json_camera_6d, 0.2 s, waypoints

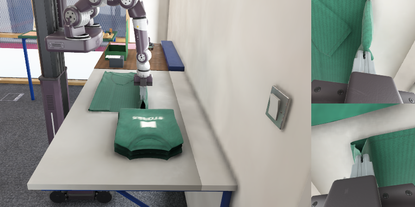R -68 -34 1404, -4 91 41, -100 -2 -5, 3. L -88 -332 1812, -4 91 41, 100 2 6, 3. Base. Camera 632, 5 -91 -41
{"right": {"position": [-0.068, -0.034, 1.404], "rotation": [0.041, 0.414, -0.909, -0.998, -0.022, -0.055], "gripper": 0.003}, "left": {"position": [-0.088, -0.332, 1.812], "rotation": [-0.043, -0.414, 0.909, 0.998, 0.021, 0.056], "gripper": 0.003}, "base": [0.000, 0.000, 0.000]}

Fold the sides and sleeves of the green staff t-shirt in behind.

{"right": {"position": [-0.084, -0.034, 1.403], "rotation": [0.043, 0.416, -0.908, -0.998, -0.019, -0.056], "gripper": 0.006}, "left": {"position": [-0.141, -0.330, 1.810], "rotation": [-0.044, -0.419, 0.907, 0.998, 0.024, 0.060], "gripper": 0.005}, "base": [0.001, 0.001, 0.000]}
